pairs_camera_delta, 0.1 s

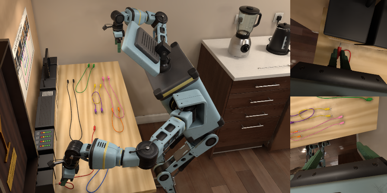R -186 -339 1959, -5 80 59, -22 -59 78, 110. L -381 397 1341, -38 79 49, -22 -59 78, 11. Base. Camera 1184, 5 -80 -59

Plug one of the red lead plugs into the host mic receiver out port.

R: position x=+0 y=+0 z=+0 | L: position x=-5 y=+1 z=+0 rotation rx=+0.0 ry=+0.0 rz=+0.1 grip=-11 | base forward=+0 left=+0 turn_left=+0.0
